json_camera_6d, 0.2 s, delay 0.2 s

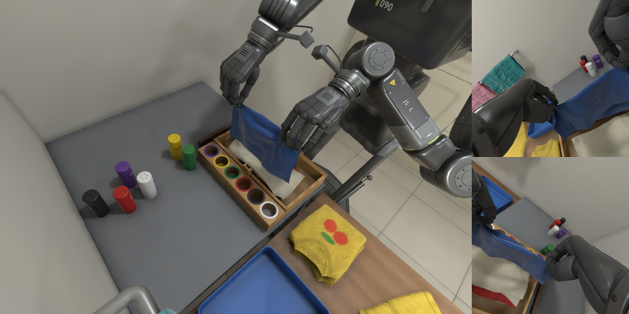R 12 -143 616, -5 62 79, -76 49 -43, 0, tips 14 48 121, 17 58 125, 4 55 125, -13 51 122, -28 53 109. L 120 -39 545, -37 72 59, 68 -22 70, 0, tips 17 -51 120, 26 -57 126, 3 -54 124, -13 -50 122, -27 -53 110. Base. Camera 608, 8 -62 -78
{"right": {"position": [0.012, -0.143, 0.616], "rotation": [0.646, 0.620, -0.444, -0.761, 0.485, -0.430], "gripper": 0.000, "thumb": [0.014, 0.048, 0.121], "index": [0.017, 0.058, 0.125], "middle": [0.004, 0.055, 0.125], "ring": [-0.013, 0.051, 0.122], "little": [-0.028, 0.053, 0.109]}, "left": {"position": [0.120, -0.039, 0.545], "rotation": [-0.632, -0.657, 0.410, 0.681, -0.219, 0.699], "gripper": 0.000, "thumb": [0.017, -0.051, 0.120], "index": [0.026, -0.057, 0.126], "middle": [0.003, -0.054, 0.124], "ring": [-0.013, -0.050, 0.122], "little": [-0.027, -0.053, 0.110]}, "base": [0.000, 0.000, 0.000]}

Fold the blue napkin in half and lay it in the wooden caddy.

{"right": {"position": [0.058, -0.149, 0.644], "rotation": [0.646, 0.620, -0.446, -0.763, 0.497, -0.414], "gripper": 0.000, "thumb": [0.019, 0.069, 0.110], "index": [0.019, 0.039, 0.117], "middle": [0.004, 0.047, 0.121], "ring": [-0.013, 0.051, 0.122], "little": [-0.028, 0.053, 0.109]}, "left": {"position": [0.165, -0.045, 0.573], "rotation": [-0.633, -0.656, 0.412, 0.692, -0.241, 0.681], "gripper": 0.000, "thumb": [0.019, -0.071, 0.109], "index": [0.020, -0.039, 0.118], "middle": [0.004, -0.047, 0.121], "ring": [-0.013, -0.050, 0.122], "little": [-0.027, -0.052, 0.110]}, "base": [0.000, 0.000, 0.000]}
